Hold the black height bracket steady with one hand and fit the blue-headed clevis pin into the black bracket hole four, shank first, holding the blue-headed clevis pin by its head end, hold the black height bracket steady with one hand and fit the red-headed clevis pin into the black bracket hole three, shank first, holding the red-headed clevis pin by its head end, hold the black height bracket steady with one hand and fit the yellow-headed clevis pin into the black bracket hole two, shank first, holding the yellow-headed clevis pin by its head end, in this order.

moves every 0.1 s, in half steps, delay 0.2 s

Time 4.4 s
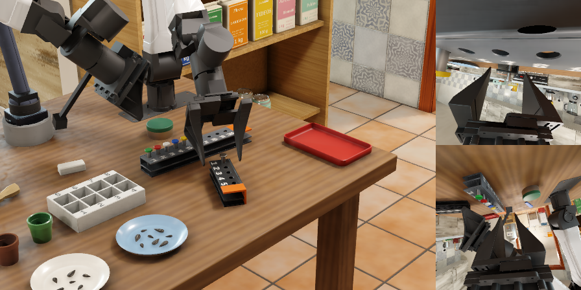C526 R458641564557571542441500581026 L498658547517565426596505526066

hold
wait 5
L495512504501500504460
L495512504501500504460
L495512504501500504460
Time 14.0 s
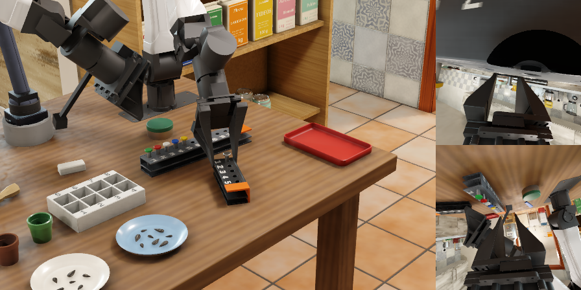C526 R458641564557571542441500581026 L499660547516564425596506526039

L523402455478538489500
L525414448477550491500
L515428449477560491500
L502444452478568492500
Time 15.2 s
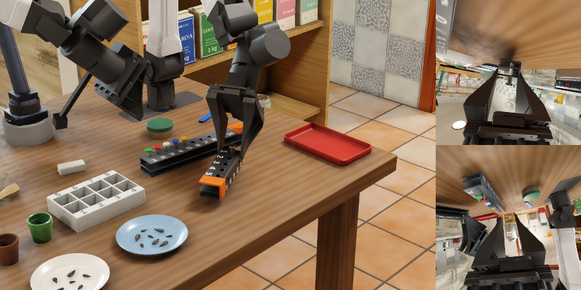C526 R458641564557571542441500581026 L502653544470565430594508467039

L493468480478564508500
L498470476478558508500
L503482469477548506500
R503502500 L502498465477536506500
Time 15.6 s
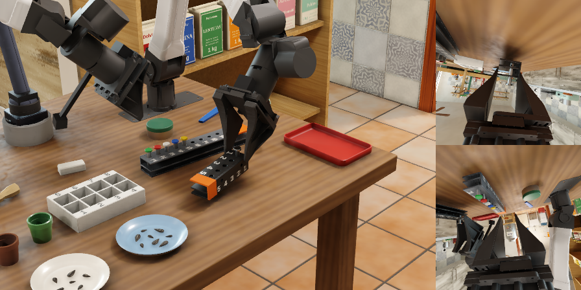C526 R458641564557571542441500581026 L504653542451564441581508442039

R522506498500496500500 L497514471478522508500
R546514493498494501500 L491522479482510510500
R575522490498492504500 L489514483483504511500
R594530482 L490512488489502509500
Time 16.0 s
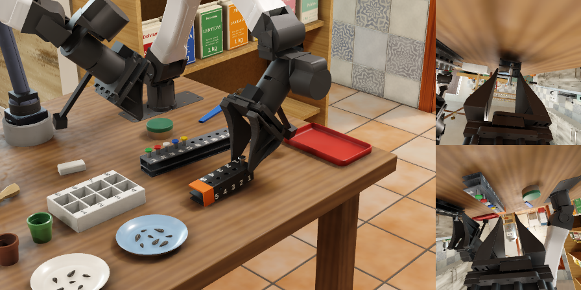C526 R459641564557571542441500581026 L506657541443564449570506429039

R589530478 L494530505501502504500
R570526481498496504500 L498548523513502500500
R544520490 L499550527514502498500
L500548526
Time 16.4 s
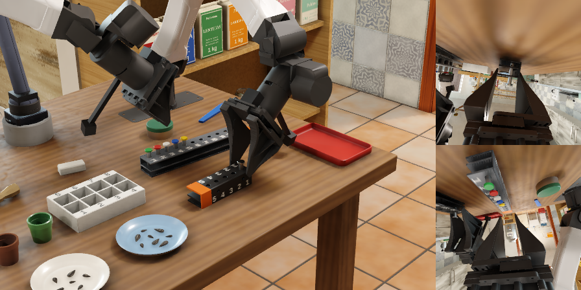C526 R473644562557571542440501580026 L505658540441561447570506429039

L500546526
hold
hold
hold
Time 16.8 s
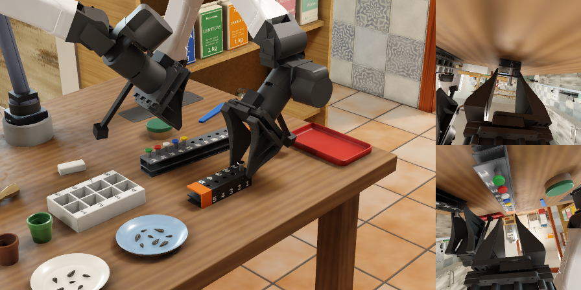C526 R477645561556572541440501580026 L505659540441562448570507429039

L499544524
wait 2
R502524506501498502500
R502540512
R500554516
R497566515503498503500
R494570515502498506500
R494562515502498506500
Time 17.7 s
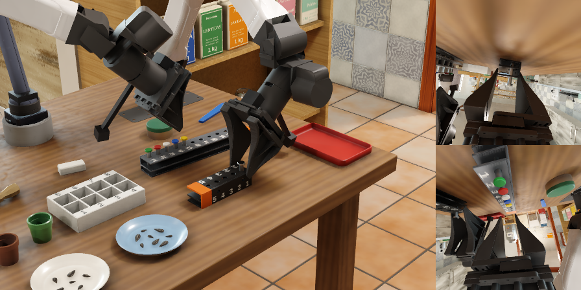C526 R477646562557571542439502579026 L505659540441562448570507429039

R497546515
R499536514503498503500
hold
hold
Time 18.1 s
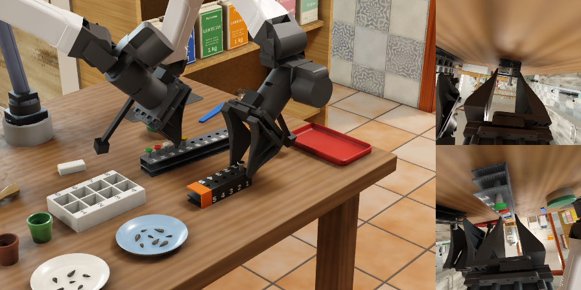C526 R476653562555572542439501579026 L505659540441562448570507429039

hold
hold
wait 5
R495524509502500506474
hold
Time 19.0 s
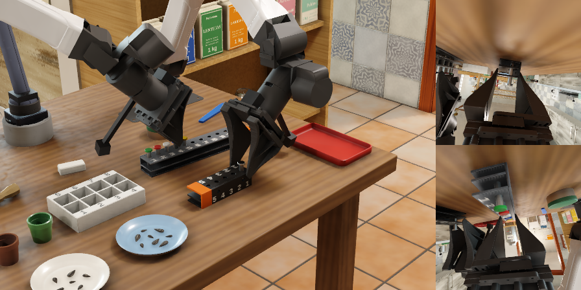C526 R476654562555572542439501579026 L505659540441561448570507429039

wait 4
R501486504502498499500
R507450499502500496500
R507426499501500494500
R507404499
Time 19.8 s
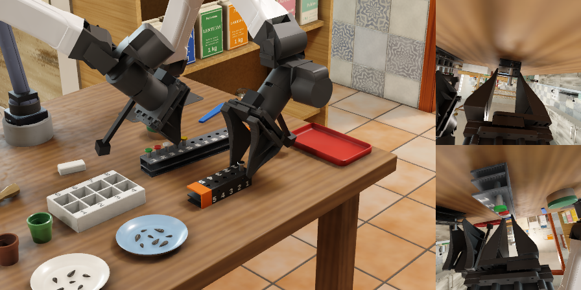C526 R476654562555572542439501579013 L505659540441561448570507429039

R508392488501504494500
R512390474501512494500
R524412451501526494500
R538442427500542497500
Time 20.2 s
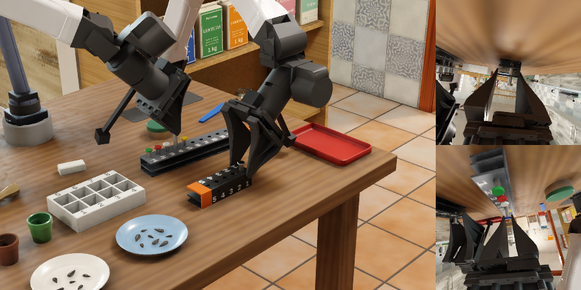C526 R477647562555573542439500580013 L505659540441561448570507429039

R550470401499554498500
R560486388500562497500
R566498385499564496500
R569512388500564497500
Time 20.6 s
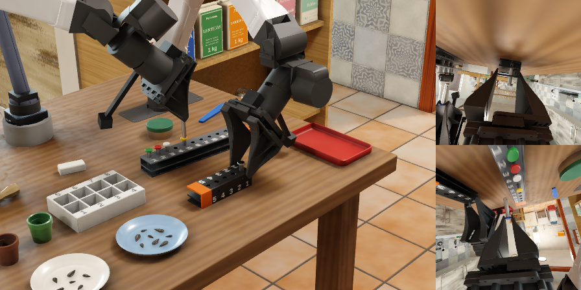C526 R482638553563571533452502588013 L505659540441561447570507429039

R564520392500562500500
R561520395500558500500
R561518405501550494500
R557520419499540493500
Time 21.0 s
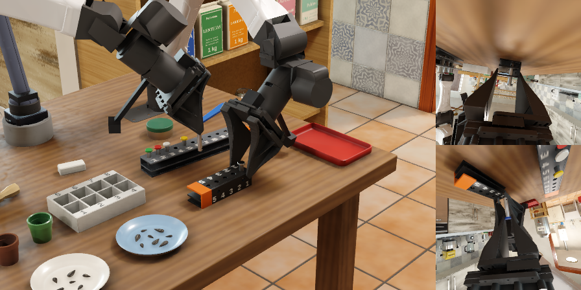C526 R490639538569570515477502597013 L505659540441561447570507429039

R536538444500528497500
R516552469500516503500
R504548486
hold
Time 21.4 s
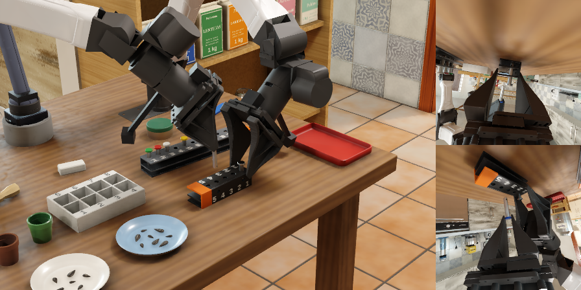C526 R496642528572570502494503600013 L505659540441561447570507429039

hold
R501524494
hold
hold
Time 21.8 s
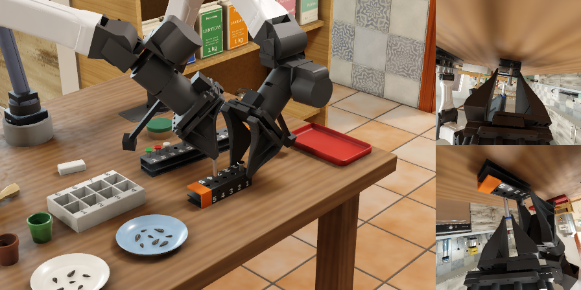C526 R496644527571570502495502600013 L505659540441561447570507429039

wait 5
R506518498500500500500
R510518502499498498500
R510522502
R508524501497498500500
R506528498
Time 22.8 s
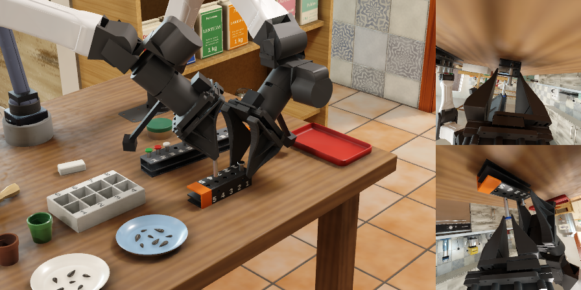C526 R496644527571570502495502600013 L505659540441561447570507429039

R503534497498498504500
R497542497498498507500
R492550496499498511500
R492548496
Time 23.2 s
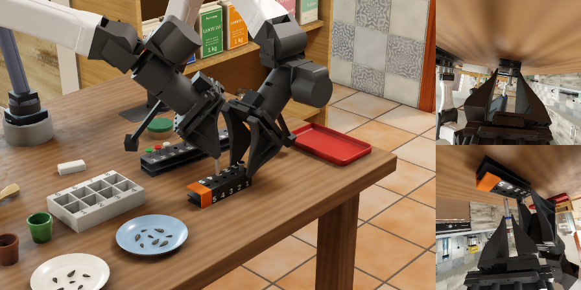C526 R497644528572569502495503600013 L505659540441561447570507429039

hold
hold
hold
hold
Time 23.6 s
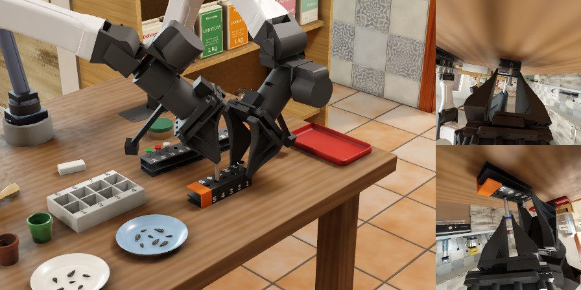C526 R497646527571570502495503600013 L505659540441561447570507429039

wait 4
R494508499500498503500
R497488500499500498500
R496484501500500497500
R496488501
R494498499500500500500
R493508501500500503500
R494516502501500504500
R493524501499500506500
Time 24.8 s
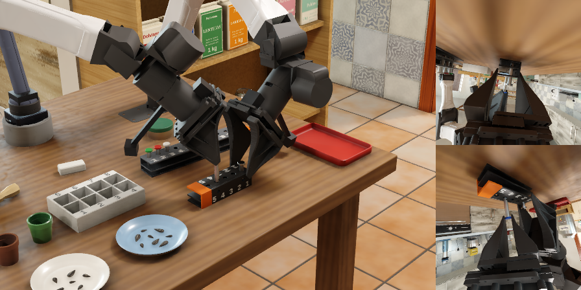C526 R496647528571571502494503600013 L505659540441561447570506429039

R487534500500500510500
R483542498500500513500
hold
R483542498
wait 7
R486538502503500513500
R487536500
R489544499505500512500
R490552498
R489562499506502513500
R486574499
R486574499
R484568500
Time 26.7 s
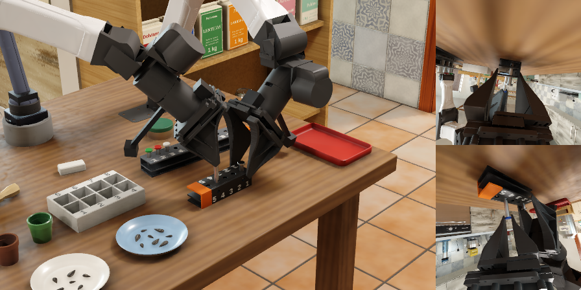C526 R496648527570571502495502600013 L505659540441561447570506429039

R483564498
R482562500506502513500
R472570500505502519500
R463576499505502525500
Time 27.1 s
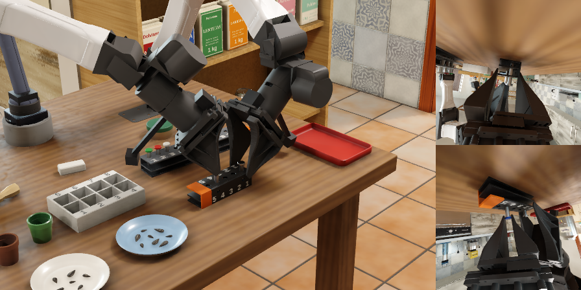C526 R496652527570572502495502600013 L505659540441561447570506429039

R462574501
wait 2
R480536501502500512500
R497508503501500502513
R500500503502498499500
R500500503
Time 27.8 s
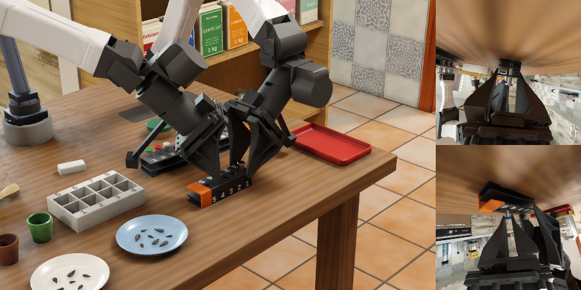C526 R496654527569572502495502600013 L505659540441561447570506429039

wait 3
R500478503
R498454504500498497500
R498432507
R496412514502492496500
R483410535502480493500
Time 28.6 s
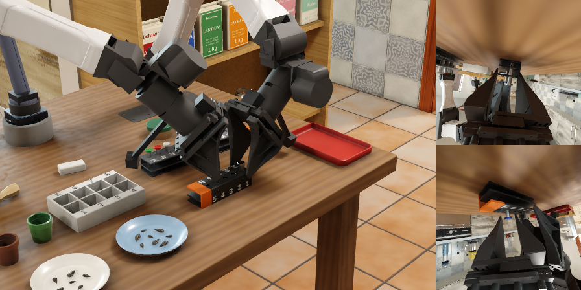C526 R496654527569572503495502600026 L505659540441561447570506429039

R462420560502466490500
R446436582503452487500
R436458598503442485500
R431476604504436483500
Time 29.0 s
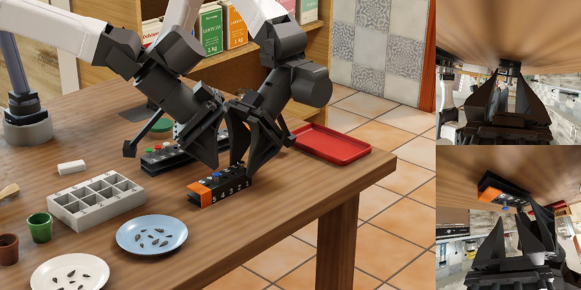C526 R495647529569572505491501600026 L505659540441561447570506429039

R428486604503434482500
R424484600505434481500
R426476598503436479500
R436476589505442478500
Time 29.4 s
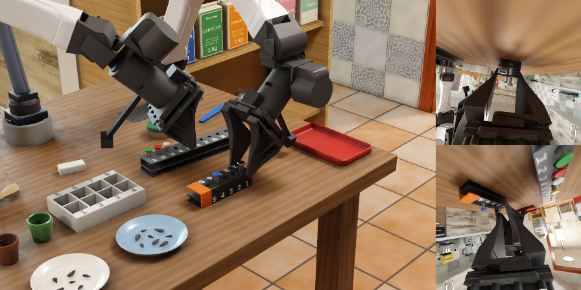C526 R483645542567570524467500594026 L505659540441561447570506429039

R447482578503452479500
R462494555503466485500
R476504533502480490500
hold
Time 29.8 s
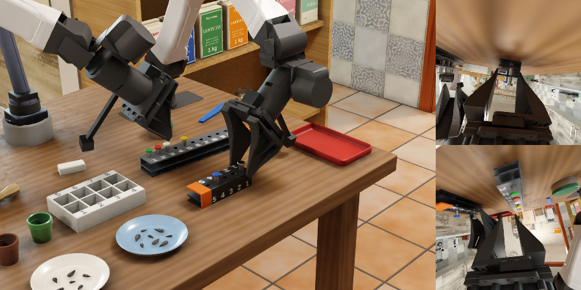C526 R472646554562567541444500583026 L505659540441561447570506429039

R498492510
hold
hold
hold
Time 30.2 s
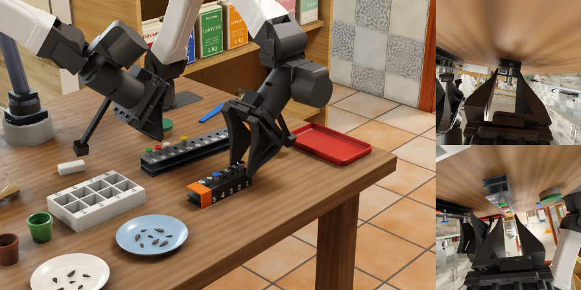C526 R468648557559567545439500579026 L505659540441561447570506429039

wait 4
R503508500502498496500
R505528493500500497500
R504540492
R501546494
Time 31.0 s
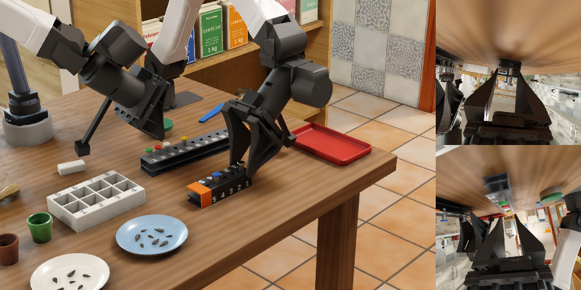C526 R469648557560566546439501579026 L505659540441561447570506429039

R501548494501498502500
R498546494
hold
R499526496501498502500
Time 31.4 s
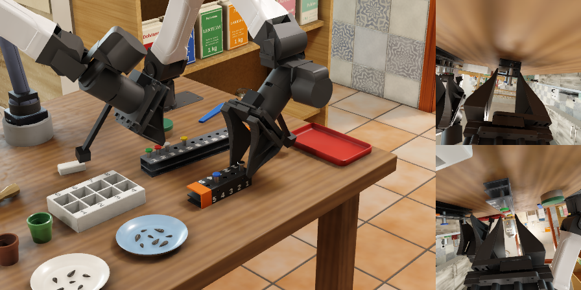C526 R469651556561565545439501580026 L505659540441561447570506429039

hold
hold
hold
hold
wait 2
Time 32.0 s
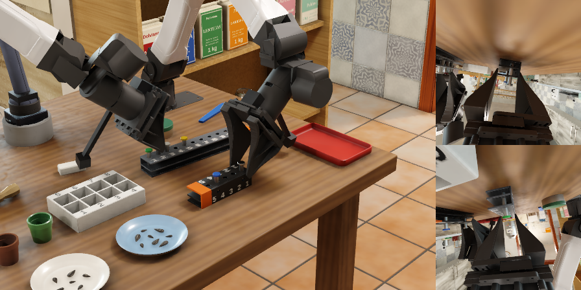C526 R469654556560566545440501580026 L505659540441561447570506429039

hold
R499516498501498502474
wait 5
R506478501500498497500
R511444501501498494500
R511418501 L499544524516502497500
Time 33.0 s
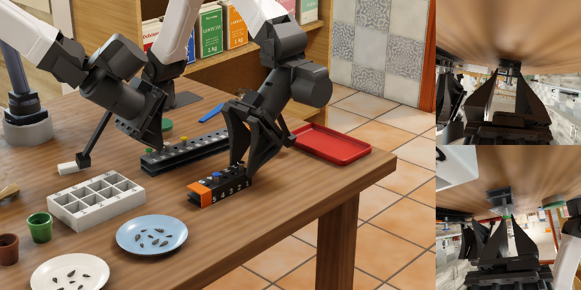C526 R469654556560566545440501580013 L505659540441561447570506429039

R510396500
R513382494
R518382485501496489500
R538416468502488493500
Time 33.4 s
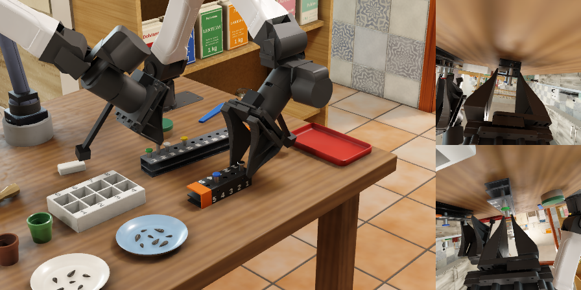C526 R469649556559567545440500580013 L505659540441561448570506429039

R553462448501480502500
R571500428501478507500
R583536418500480513500
R579556414501482517500
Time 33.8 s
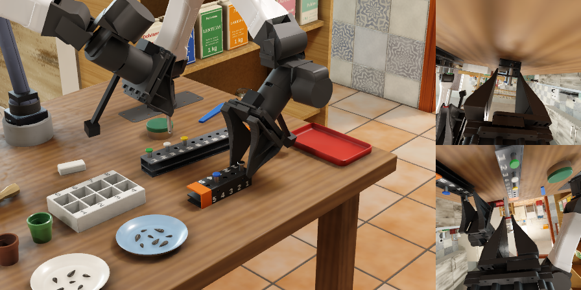C526 R477633551563562547437504578013 L505659540441561448570506429039

R576550416502482514500
R574540426502486506500
R565534441503488500500
R543532464502492499500
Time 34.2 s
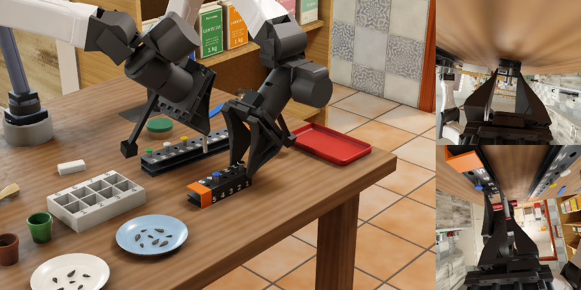C526 R494639537558565549434503575013 L505659540441561448570506429039

R525532487502494499500
R508526501502494499500
hold
hold
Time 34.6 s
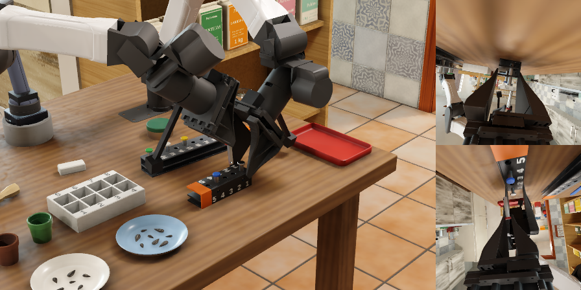C526 R502640530560563549433506574013 L505659540441561448570506429039

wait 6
R496524514502496506500
R493530519500496510500
R488536520502496512500
R488540520502498514500
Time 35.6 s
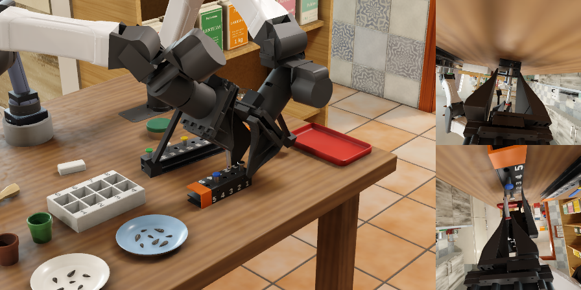C526 R502641530560563550432506573013 L505659540441561448570506429039

R490540519
R493538516
hold
R496528508499500508500
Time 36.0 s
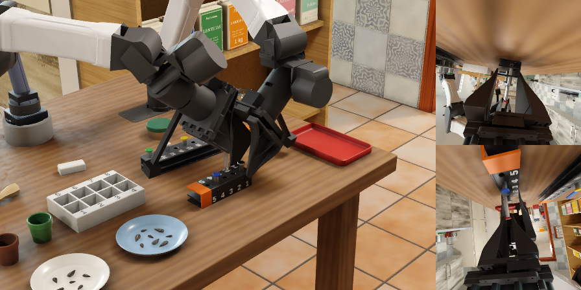C526 R501643532557564551432503573013 L505659540441561448570506429039

hold
hold
hold
hold
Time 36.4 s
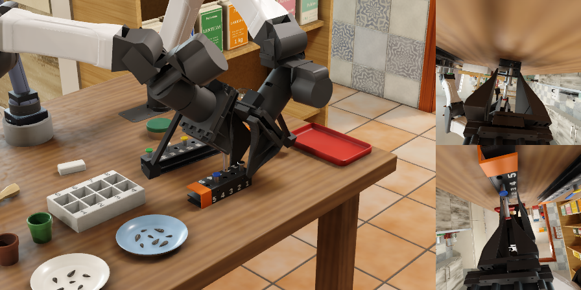C526 R500644533556565551431502573013 L505659540441561448570506429039

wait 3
R501522502500498503500
R500528500498496501500
R502532499
R502534499
R501536502498496504500
R500540503
R497546500499496508500
R494550499499498511500
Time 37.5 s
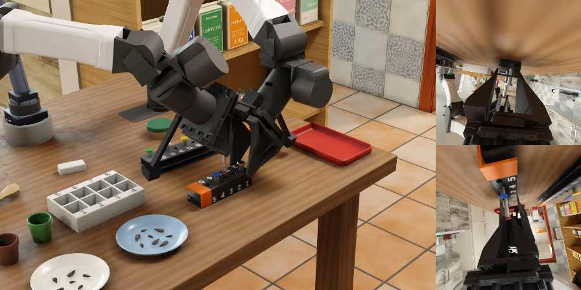C526 R500645532556565551431502572013 L505659540441561448570506429039

R493544498
hold
R492532499
hold
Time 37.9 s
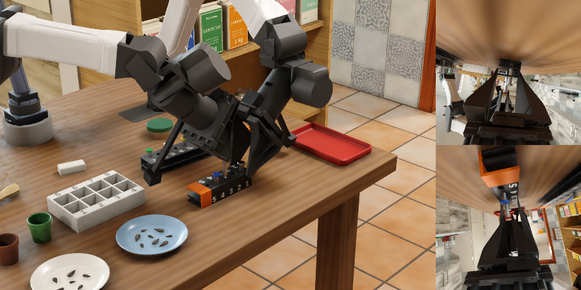C526 R500648532554566552430501572013 L505659540441561448570506429039

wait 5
R488536495499504511500
R484544490500508516500
R484554484500510516500
R484566484
R482584484501510517500
R479592484501508520500
R477588485
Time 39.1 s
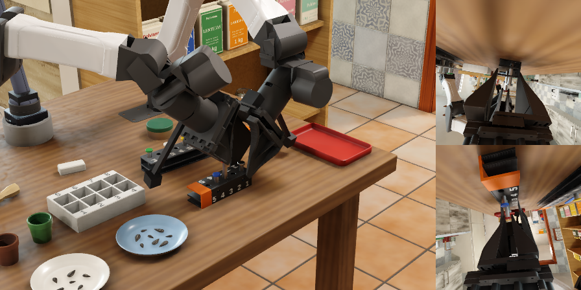C526 R500649532554567551431501572013 L505659540441561448570506429039

R474582485501508520500
R467584486500508526500
R462594485497508528500
R460596486496508529500
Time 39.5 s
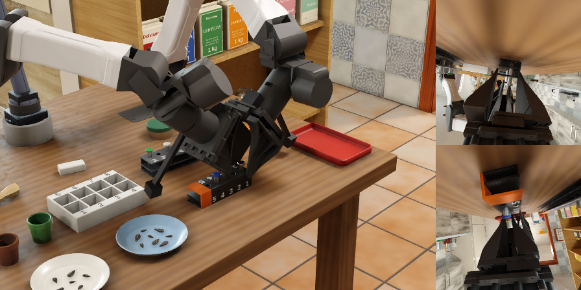C526 R500654532554566551432500573013 L505659540441561448570506429039

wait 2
R481550490497504515500
R498512494500500503500
R503500495502500499500
R503496495500500497513
R503496495
hold
R503498495
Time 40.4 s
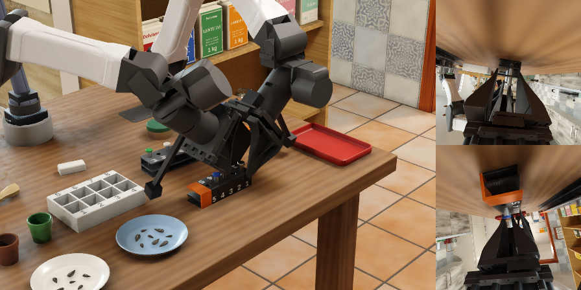C526 R500653532555565552431499573023 L505659540441561448570506429039

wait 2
R503472495499500496500
R503446495
R501422502
R497406513498502494500
R480422545501508494500
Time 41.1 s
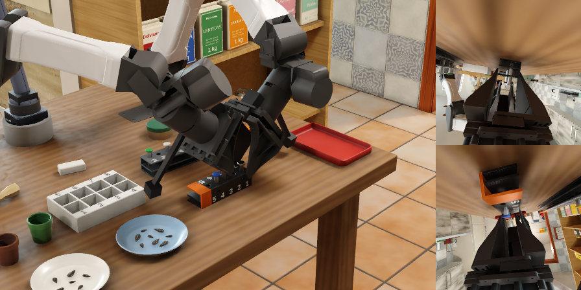C526 R500652532554566552431499573026 L505659540441561448570506429039

R453454575503518497500
R450464599506528492500
R469460609508538478500
R483452611509546467500
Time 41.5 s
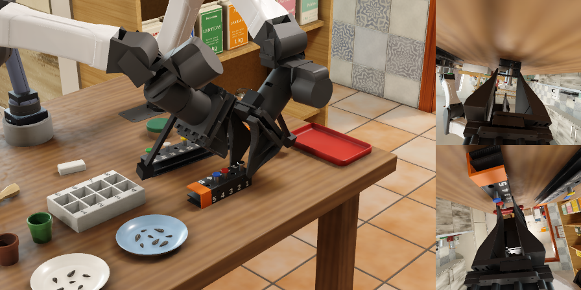C526 R496644536556565551434499575026 L505659540441561448570506429039

R482452603509552461500
R472456598509548464500
R471466594508538470500
R484476568506526476500
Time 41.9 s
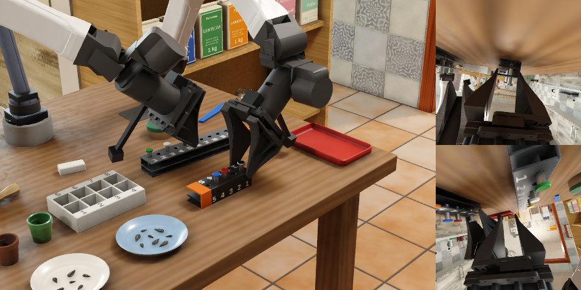C526 R485647555565562544445499583026 L505659540441561448570506429039

R495488535506516485500
R505488509504510489500
hold
hold
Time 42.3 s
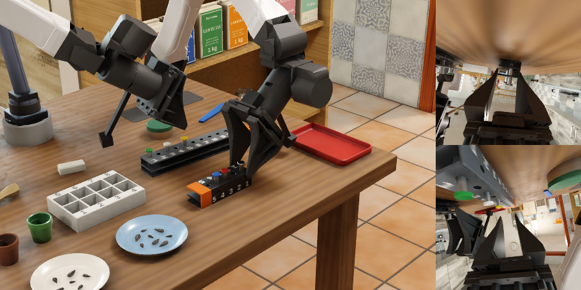C526 R480647567572557539452501588026 L505659540441561448570506429039

R504484492
hold
hold
hold
hold
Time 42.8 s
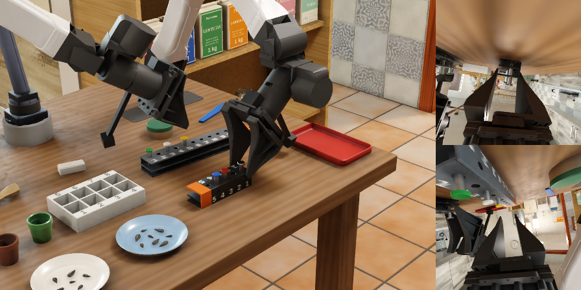C526 R481647567573556539453501588026 L505659540441561447570506429039

hold
R509508480499508496500
R514530467499510496500
R513544463499510498500
R510554465
R505558475498506504500
R498556486
